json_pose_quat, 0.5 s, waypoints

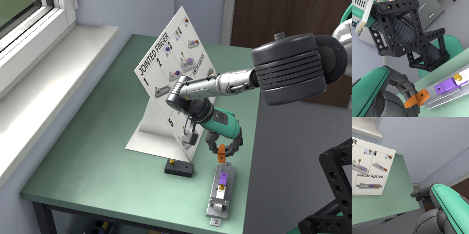R 357 73 400, 0 0 -100, 100 0 0, 96, tips 15 -12 123, 21 106 124, 4 106 125, -13 107 122, -28 104 102. L 256 401 79, 20 -15 -97, 60 80 0, 13, tips 15 -33 124, 24 -61 125, 7 -61 125, -10 -43 56, -22 -42 51. Base. Camera -305 963 779, 64 -47 -61, -58 -81 2
{"right": {"position": [0.357, 0.073, 0.400], "rotation": [0.001, 0.707, 0.707, -0.001], "gripper": 0.096, "thumb": [0.015, -0.012, 0.123], "index": [0.021, 0.106, 0.124], "middle": [0.004, 0.106, 0.125], "ring": [-0.013, 0.107, 0.122], "little": [-0.028, 0.104, 0.102]}, "left": {"position": [0.256, 0.401, 0.079], "rotation": [0.121, 0.315, 0.940, -0.041], "gripper": 0.013, "thumb": [0.015, -0.033, 0.124], "index": [0.024, -0.061, 0.125], "middle": [0.007, -0.061, 0.125], "ring": [-0.010, -0.043, 0.056], "little": [-0.022, -0.042, 0.051]}, "base": [0.000, 0.000, 0.000]}

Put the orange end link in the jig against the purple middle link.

{"left": {"position": [0.249, 0.378, 0.055], "rotation": [0.115, 0.413, 0.902, -0.057], "gripper": 0.000, "thumb": [0.017, -0.051, 0.118], "index": [0.022, -0.051, 0.122], "middle": [0.006, -0.053, 0.121], "little": [-0.021, -0.042, 0.051]}}
